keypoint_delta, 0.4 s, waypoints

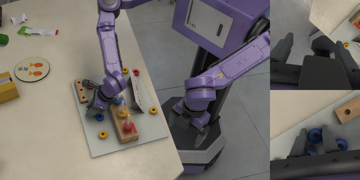R -128 1070 764, -50 87 0, 1 0 100, 33. L 206 833 525, 0 100 0, -71 0 70, 94. Base. Camera 1098, 4 77 64, 100 -6 0

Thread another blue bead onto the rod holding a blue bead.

R500490500500500532499500467 L500500500 B500500500
